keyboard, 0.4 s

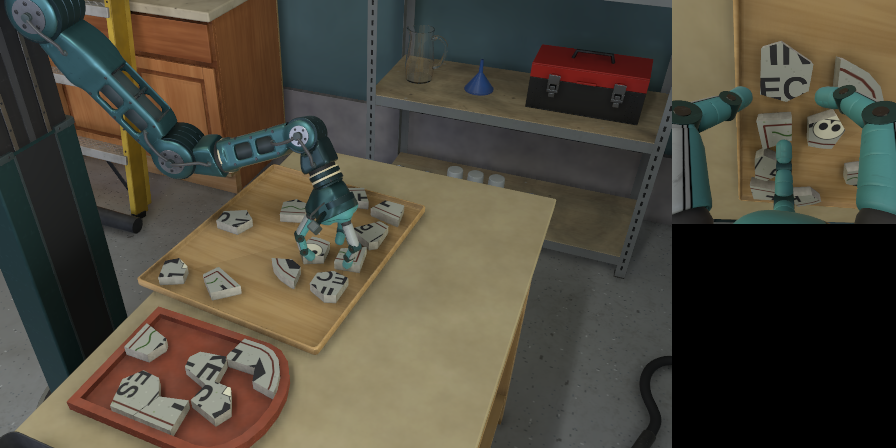R -20 808 1023, -1 100 0, -65 0 76, 69, tips 0 -43 152, 37 21 152, -37 21 152. Base. Camera 899, -1 59 81, 100 2 0

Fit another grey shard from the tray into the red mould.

> d52 f2 w95 q19
